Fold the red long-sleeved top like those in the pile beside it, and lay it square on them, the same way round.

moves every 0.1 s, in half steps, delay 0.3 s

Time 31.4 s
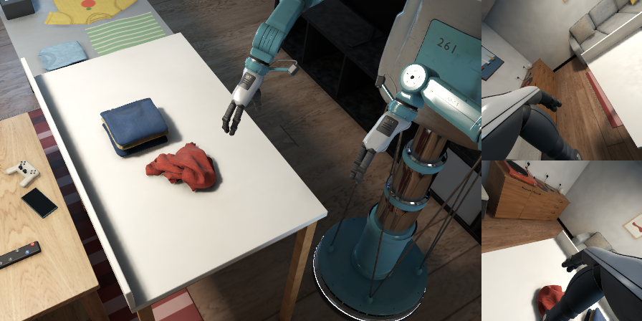C550 R510731479500600500436500423096t515488623i521606624m504606625e556681564 L583718431500600500565500576096t515512623i521394624m504394625e644662392

hold
B501497498
B503489493
B506477485
B508465478
B510456472
B512448467
B514442463
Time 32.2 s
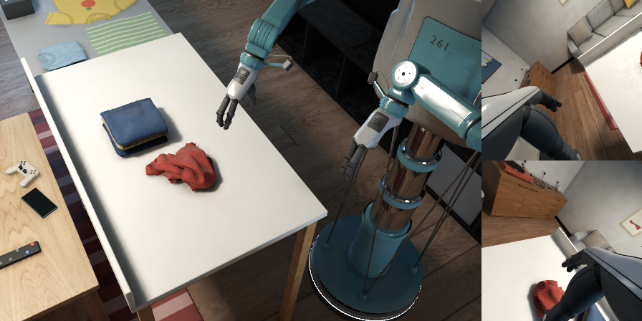C550 R504731486500600500433500425096t515488623i521606624m504606625e553681568 L576718436499600500567501574096t515512623i521394624m504394625e637662394

B514439460
B514438459
B514438460
B514440462
B513445465
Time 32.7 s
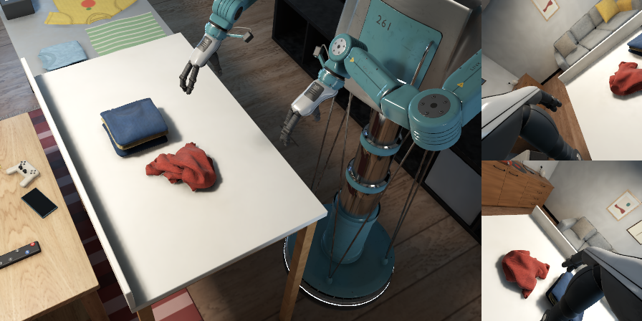C550 R477731521500600500424500435096t515488623i521606624m504606625e538681594 L541718462500600500576500564096t515512623i521394624m504394625e599662411

B511453469
B509462474
B507471481
B504482488
B502493495
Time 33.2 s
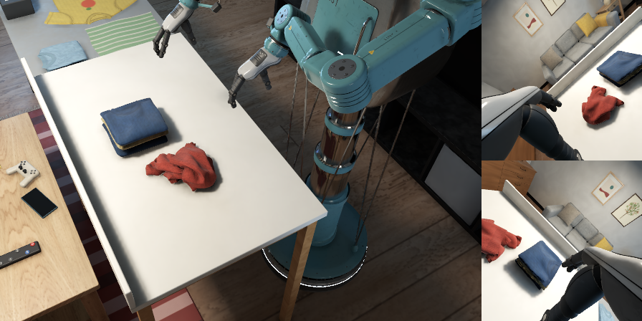C550 R456732559500600500416500446096t515488623i521606624m504606625e526681624 L511718492500600499584500554096t515512623i521394624m504394625e561662435

hold
hold
hold
hold
hold
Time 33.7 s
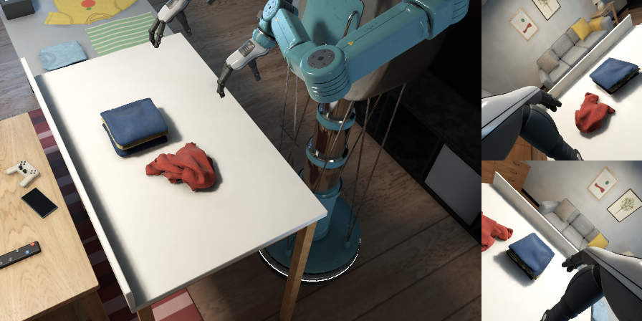C550 R453731568500600500414500449096t515488623i521606624m504606625e523681633 L506718499500600500586500551096t515512623i521394624m504394625e550662442

hold
hold
hold
L499502502e504512501
L499508502e510532501
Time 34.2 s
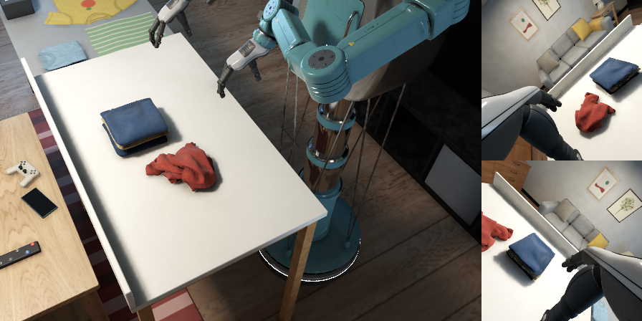C550 R453731568500600500414500449096t515488623i521606624m504606625e523681633 L506718499500600500586500551096t515512623i521394624m504394625e551662442

R500498500e497506503 L500514500e514544502
Re495510505 L501518498e514550502
Re494512507 L499522498e514552502
Re494516507 L500526500e514556504
R500498500e492518506 L500530500e513560506
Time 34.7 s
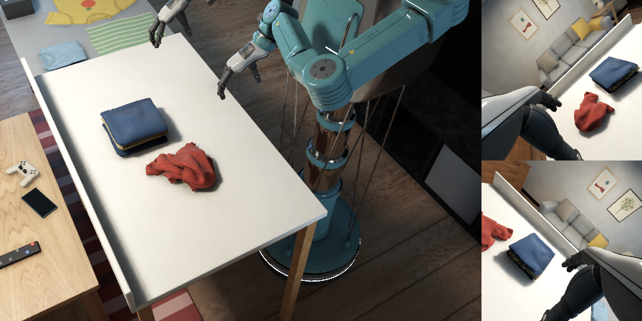C550 R453731568500600500414500449096t515488623i521606624m504606625e523682633 L506720499500600500586500551096t515512623i521394624m504394625e552667442

Re492520508 L500534500e511564505
Re490520508 L500538500e511566507
Re490522508 L500540500e511566507
Re488522507 L500542500e512568507
Re488524507 L500544500e512568507
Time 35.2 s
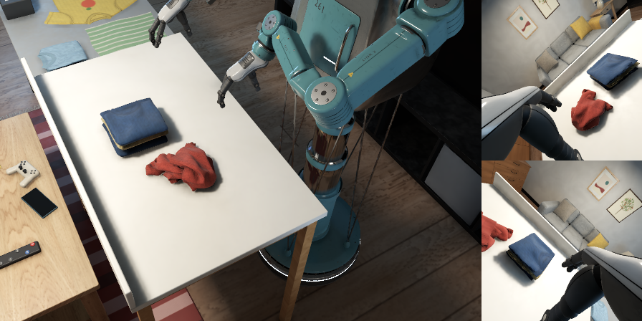C550 R453731568500600500414500449096t515488623i521606624m504606625e521686635 L506728499500600500586500551096t515512623i521394624m504394625e556683444

Re488524505 L500544500e512568509
Re488524505 L500544500e512568509
Re488524505 L500544500e512568509
Re488524505 L500544500e511566511
Re489524503 L500542500e510564511
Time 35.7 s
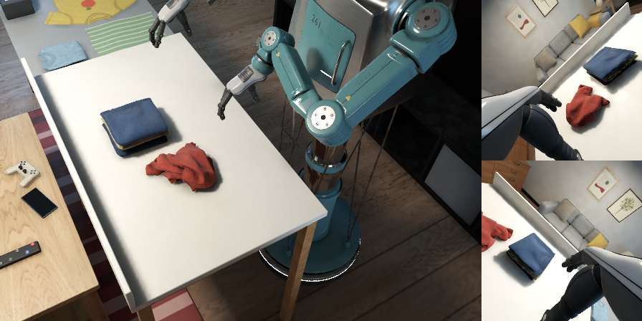C550 R453731568500600500414500449096t515488623i521606624m504606625e518692637 L506740499500600500586500551096t515512623i521394624m504394625e559701446

Re487524503 L499538502e510562511
Re487524501 L499536502e507560512
Re489522501 L500532500e509556513
Re492518500 L500528500e511548511
R500502500e494514500 L500522500e511542513
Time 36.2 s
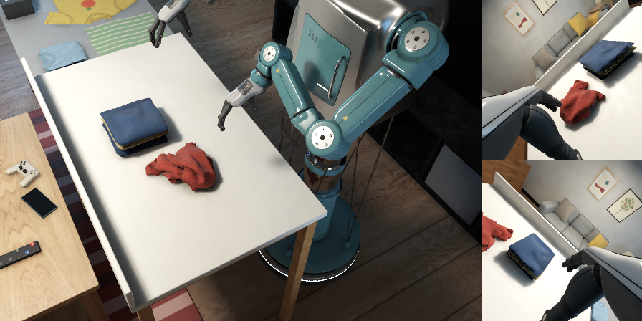C550 R453731568500600500414500449096t515488623i521606624m504606625e515699638 L506751499500600500586500551096t515512623i521394624m504394625e562718448

Re494512500 L502520501e513536514
L500514500e513532514
L500508500e514526516
L500504500e511518513
Le507508506
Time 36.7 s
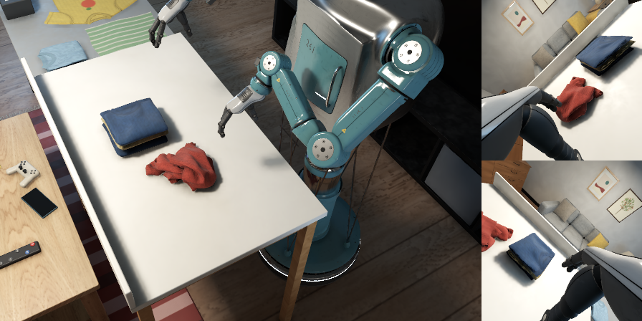C550 R453731568500600500414500449096t515488623i521606624m504606625e513703638 L506757499500600500586500551096t515512623i521394624m504394625e565731452

hold
hold
R501502498 L498502499m500501500
R502504494500496500500t500503501i500498501m500499500 L491504495500504500500t500497501i500502501
R503508488499492502500t500508502i500495501m500497500 L481504493500506500500t500491503i500506502m500503501
R502510484498490501500t500502500i500499500m500499500 L473506491500508500500t500499500i500501500m500501500
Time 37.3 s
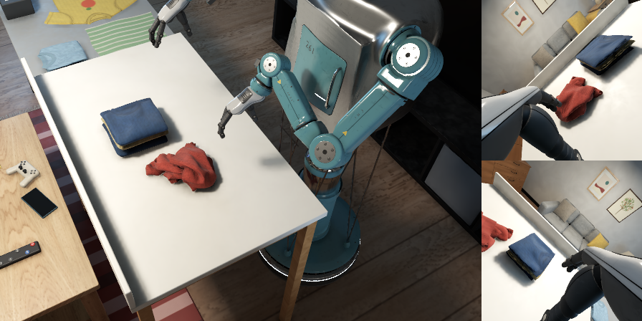C550 R452731568500600500414500449096t515488623i521606624m504606625e512704638 L506758499500600500586500551096t515512623i521394624m504394625e567735454

R503510480498490501500t500513503i500492502m500493500 L470506490500510500500t500488503i500508502m500507500
R506510479500488500500t500499500i500499500m500498500 L468506489500510500500t500500499i500499500m500501500
R506512477499486502500t500504501i500496501 L464508486500510500500t500497500i500500499m500504500
R504512476498486501500t500512501i500492501m500498500 L462510486502512501500m500504500
R505512474498486501500t500501499i500497500m500495500 L460508487502514501500i500501499
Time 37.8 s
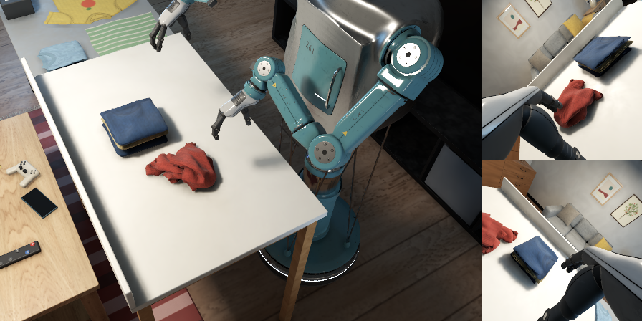C550 R453733565499600499417499444095t515493624i521602625m504604625e512704638 L502759497500600500588500547095t515507624i521399626m504396626e566733453

R507514473498486501500t500498498i500499499 L459508485500514500500i500503498m500504499
R507514473498484501500t500496499i500502499m500499500 L457510484499514502500t500498499i500503498m500505500
R508516471498482501500t501514501i500491501m500494500 L455510484499514502500i500494498m500505500
R506516471498482501500t500503500i500497500m500495500 L455510484500514500500t500495499i500488498m500505500e484480490
R506514471498484501500t500501499i500498499m500495500 L454510486502514501500i500490499m500505500e482480491
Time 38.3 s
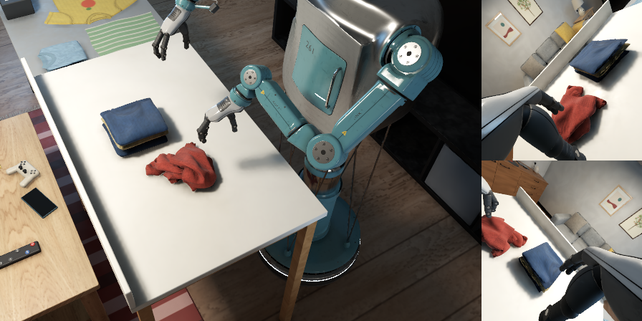C550 R455736558498600498426497433081t515500625i521595626m504598625e510704636 L491761493500600500593500536083t515503625i521406628m504403625e563730450

R506514471498484501500t499497499i500501499m500495500 L455510484502514501500t500494500m500505500
R508516471498484501500t500501499i500497499m500495500 L455508484500514500500t499494500m500505500
R507514473498484501500t500506500i500496500m500498500 L456508486500514500500t500494500m500505500
R507514473498484501500t501519499i500487500m500494499 L458508487501514502500t500495500m500505500
R505514472498484501500t500503500i500496500m500495500 L460510485501514502500t500495500m500505500
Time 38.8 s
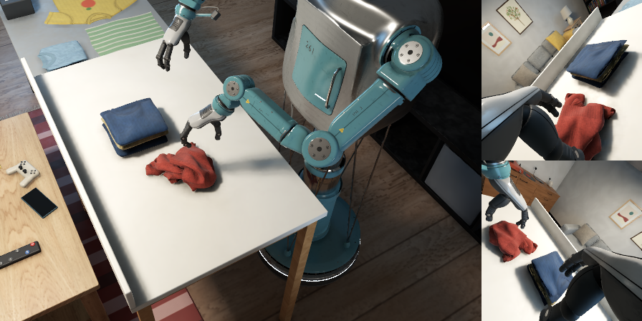C550 R457740550497600496437495422073t515503625i521591625m504591625e507706633 L478764489500600500597500523079t516497624i521396625m504411625e559726448

R507512475499486502500t500501500i500497500m500495500 L460508485500512500500t500495500m500505500
R506512477499486502500t500505499i500495499m500497500 L462508488500512500500t500496500m500505500
R505512481498488499500t501514499i500490500m500496500 L467506491500510500500t500497500m500505500
R503510482498488499500t500501500i500498500m500496500 L470506490499510502500t500497500m500505500e483476502
R505508483498490501500 L473506491499508502500t500497500m500504500e482472499
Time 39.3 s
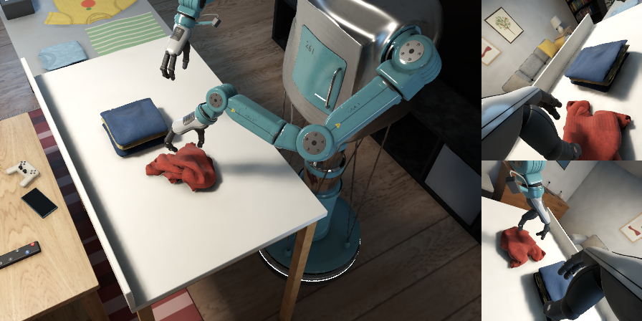C550 R458744543496600494449493414056t515513624i521583625m504584625e505710629 L467766485500600500599500510067t515489624i521396625m504418625e554721449

R504506485498492501500 L478504490500506500500e484476500
R503506490 L487502494500504500500t500497500
R501502496500498500500
R500500500 Lt500498500
Lt500498500
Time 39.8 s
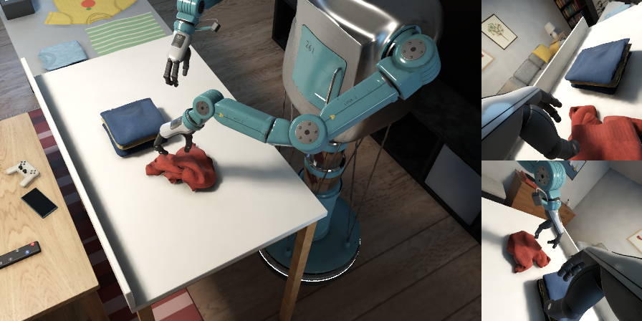C550 R460746538496600492458491410049t515515624i521579625m504579625e504713626 L460768482500600500600500502059t515485624i521396625m504425625e549715451

Lt500494499i500508502m500503499
Lt501486498i500514503m500506499
Lt502475494i500521503m500509498
Lt499504501i500501499m500498501
Lt499511502i500500498
Li500499497
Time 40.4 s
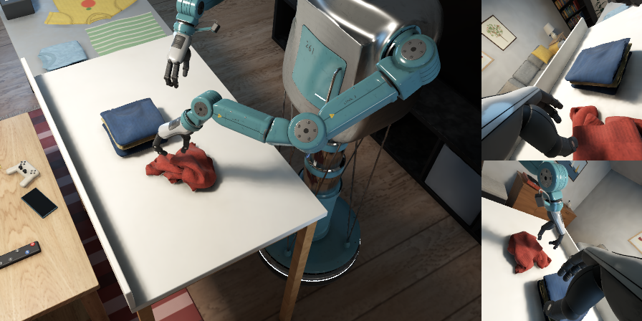C550 R460747537497600492459491409050t515515624i521579625m504579625e504713626 L459768482500600500600500501051t516479624i521400626m504427625e549715451

Li500506499
Li500510500
Lt500499499i500503500m500498499
L500502500t500503500i500508500m500497500
L498504499t500506500i500503500m500495500e497492497
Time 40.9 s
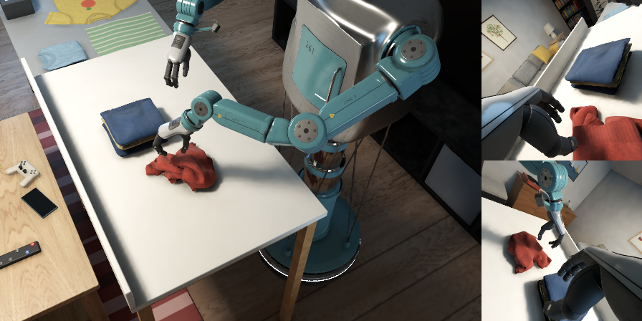C550 R460747537496600492459491409050t515515624i521579625m504579625e504713626 L459768482500600500600500501045t515480624i521413625m504426625e549715451

L498504501e495488497
L498504499i500499500m500497500e495490495
L500504500t500505500i500496500m500495500e497492497
L500506500t500503500i500498500m500497500e497492497
L499506502t500507500i500494500m500493500e497492497
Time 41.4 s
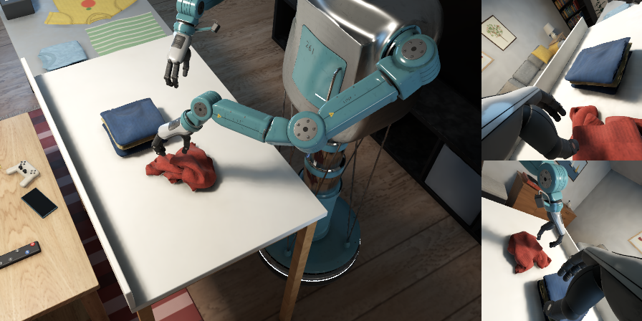C550 R460747537496600492459491409050t515515624i521579625m504579625e504713626 L459768482500600500600500501048t515484624i521421626m504422625e549713450

L500506500t500502500i500498500m500498500e497494497
L498504499t500503500i500497500m500498500e496492499
L498506499t500498500i500502500m500502500e496492499
L499506502t500494500m500501500e496492499
L500506500t500497500i500501500m500502500e496492499
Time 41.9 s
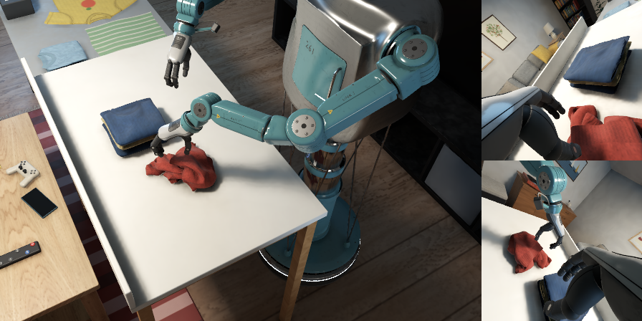C550 R460747537497600492459491409050t515515624i521579625m504579625e504713626 L459770482500600500600500501060t515491624i521416626m504415625e548711449

L498506499t500497500i500501500e496492499
L498506499t501489499i500508499m500505499e496494501
L500504500t500498500i500502500m500502500
L500504500t500497500i500505500m500505500
L500506500t500499500m500501500
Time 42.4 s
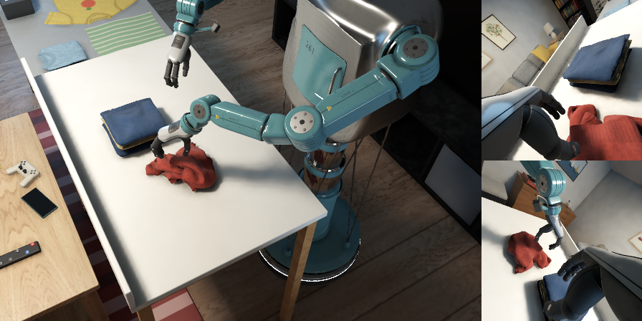C550 R460747537496600492459491409050t515515624i521579625m504579625e504713626 L458771482500600500600500501055t515487624i521417626m504417625e546709449

Lt500489499i500509499m500503500
L498504501t500500501i500502500
Lt500496500i500504500m500502500
Lt500504500i500499500m500503500
Lt500502500i500499500
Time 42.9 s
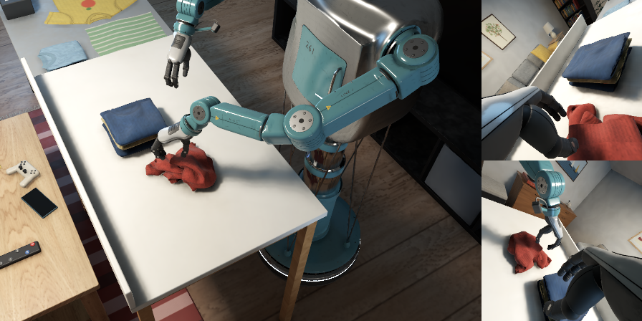C550 R460747537496600492459491409050t515515624i521579625m504579625e504713626 L458773482500600500600500501041t516479624i521425625m504422625e546709450

hold
hold
hold
L500506500
L502510501
L501514502
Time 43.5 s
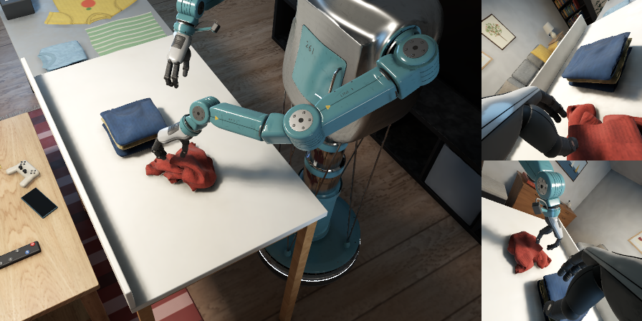C550 R460747537496600492459491409050t515515624i521579625m504579625e504713626 L458773482500600500600500501040t515480624i521426625m504426625e546709450

L499514502
L499516502
L499518502
L499518502
L499516502
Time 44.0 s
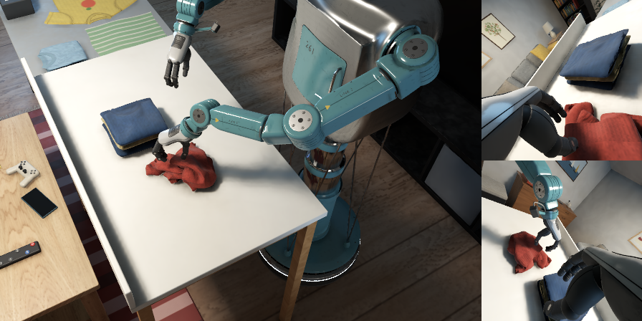C550 R460747537496600492459491409050t515515624i521579625m504579625e504713626 L458776482500600500600500501040t515480624i521426625m504426625e546710452

L499514502
L501510502
L500506500
hold
hold
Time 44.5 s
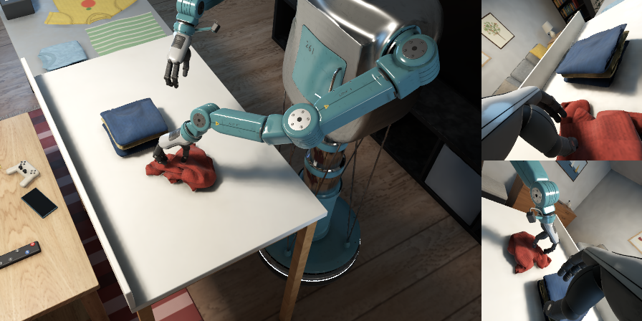C550 R460747537496600492459491409050t515515624i521579625m504579625e504713626 L458780483500600500600500501040t515480624i521426625m504426625e546712454

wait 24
L502502501
L504506501t500492499i500505500m500502500
Lt500498500i500502500
L502504501t500497500i500504500m500504500
Lt501492499i500506499
Lt500499500i500502500m500501500
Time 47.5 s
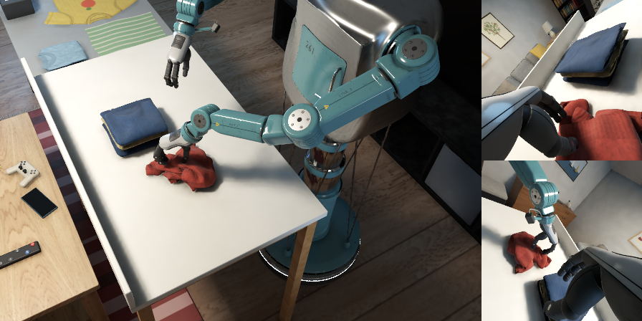C550 R460747537496600492459491409050t515515624i521579625m504579625e504713626 L458781483500600500600500501038t515479624i521427625m504426625e547713455

Lt500499500i500501500m500501500
Lt501487497i500509498m500506499
Lt502473491i500518494m500510497
Lt503470488i499520493m500511496
Lt502482493i499513496m500508498
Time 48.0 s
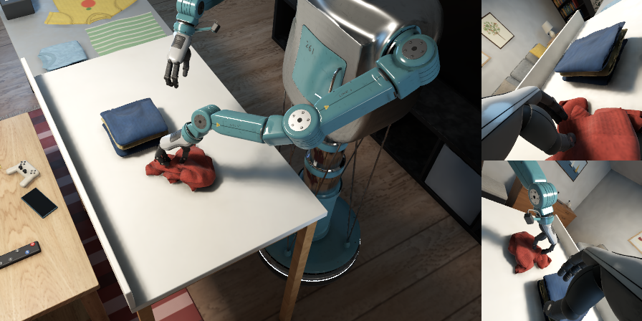C550 R460747537496600492459491409050t515515624i521579625m504579625e504713626 L458782483500600500600500501028t515474624i521432625m504429625e547713455

L502500501t501490496i499508498m500504500
Lt501489496i500509497
Lt501490496i500509497m500503500
Lt501494499i500507499m500502501
Lt501493498i500508498m500502500
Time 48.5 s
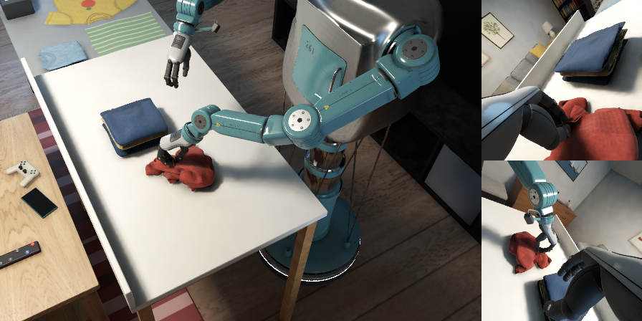C550 R460747537496600492459491409050t515515624i521579625m504579625e504713626 L459781483500600500600500501001t516458620i520443623m504441622e547713454

Li500507498m500502500
L502500501t501486495i500512496m500505498
hold
Lt503477489i499518492m500508497
Lt503474486i498520490m500509496
Lt504471484i498522489m501510496
Lm501509496
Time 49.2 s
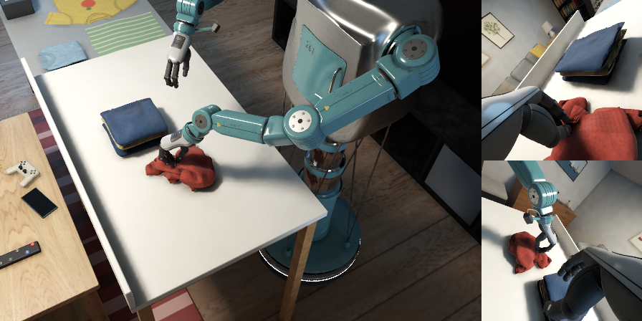C550 R460747537496600492459491409050t515515624i521579625m504579625e504713626 L459782483500600500600500501000t516458622i522444624m504444623e547713454

Lt504471484i497523489
Lm500510496
Lt505471483i499524488
Lt505470483i498524488m500511495
Li498524488
hold
Lt505469483i497524488m502510495
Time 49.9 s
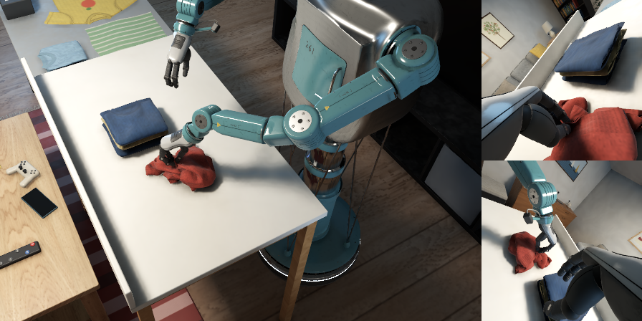C550 R460747537496600492459491409050t515515624i521579625m504579625e504713626 L459782483500600500600500501000t515457622i522444625m504445624e547713454

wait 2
Li498525487m501511494
Lt505469482
L504488499m500512494
L508474500
L511462499
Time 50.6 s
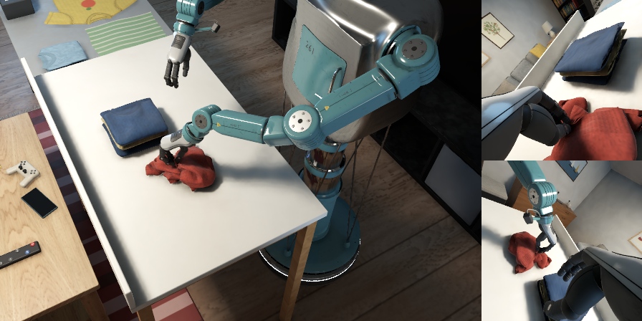C550 R460747537496600492459491409050t515515624i521579625m504579625e504713626 L459782483500600500600500501000t515456622i521445625m505445624e547713454

L515458500
L519456499e505482464
L523458498
L528458497501500502500
L532460496500500506500
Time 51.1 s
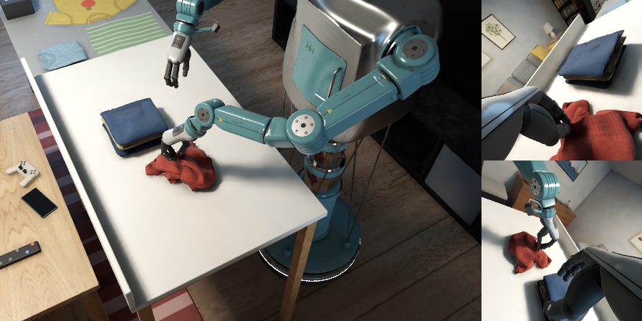C550 R460747537497600492459491409050t515515624i521579625m504579625e504713626 L461774483500600500600500501000t515456622i521445625m504445624e548712448

L537460493500500508500
L543462493500500508500
L546464492500500508500
L548468492500500508500
L550472491500500508500
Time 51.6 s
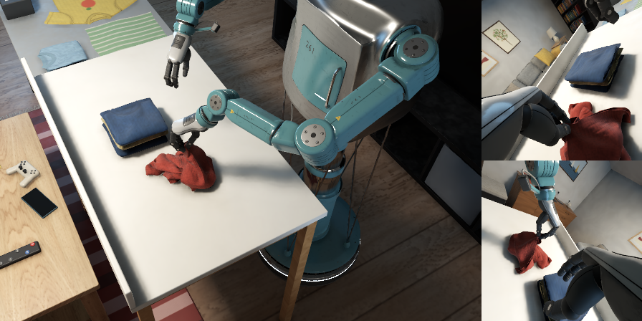C550 R460747537497600492459491409050t515515624i521579625m504579625e504713626 L469763482495600500600505501000t515456622i521445625m504445624e553709437

L551474489500502506500
L549478488500502506500e535496464
L547482488500500506500e534496468
L544488489501500504500e532500473
R500500500 L539492492501500504500e529502479
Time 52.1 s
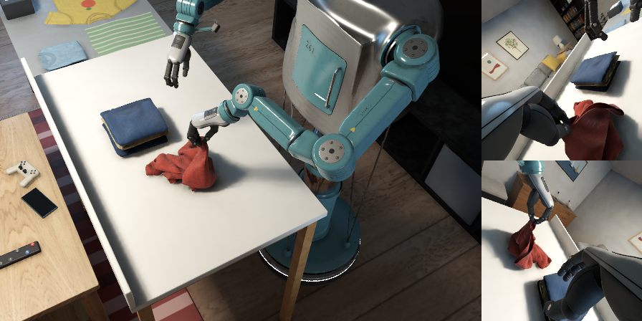C550 R460747537497600492459491409050t515515624i521579625m504579625e504713626 L482755480487599500599513501000t515456622i521444625m504445624e562710426

L524496496
L509498498
hold
hold
hold
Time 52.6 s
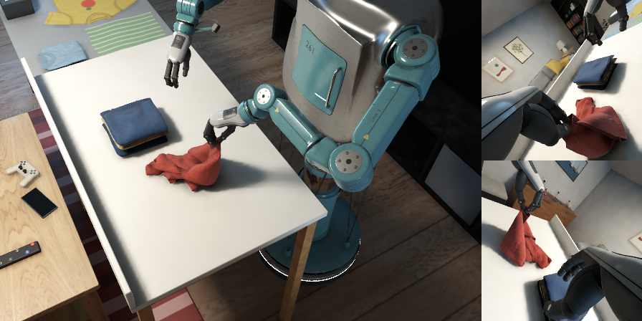C550 R460747537497600492459491409050t515515624i521579625m504579625e504713626 L492751478482598500598518501000t515456622i521444625m504445624e570710420

hold
R506506491500502500500 L505504491
R515510483502504501500 L509508482
R520514479502504499500 L515510475
R521514477502506499500 L516512473
R522518473501506498500 L517516469
